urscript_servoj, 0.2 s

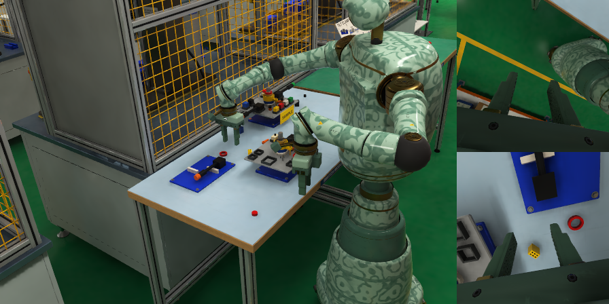R joints 75 31 -75 79 109 -110 35, 538 -194 115, 0 0 -100, 72 -69 -1, 48. L joints 89 74 -84 125 126 -112 59, 369 330 210, 0 0 -100, -48 -88 0, 43. Torso joints 389. Base. Camera 661 1474 990, -6 -87 -49, -99 10 -7
servoj([1.3041, 0.5483, -1.3140, 1.3785, 1.8940, -1.9234, 0.6030]) # right
rq_move(144) # right
servoj([1.5563, 1.2942, -1.4610, 2.1790, 2.1917, -1.9494, 1.0227]) # left
rq_move(155) # left
set_torso([0.389])
set_base([0.000, 0.000, 0.0000])

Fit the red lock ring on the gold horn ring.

servoj([1.2632, 0.5959, -1.2632, 1.2435, 1.8296, -1.8645, 0.3873]) # right
set_base([0.000, 0.000, 0.0001])
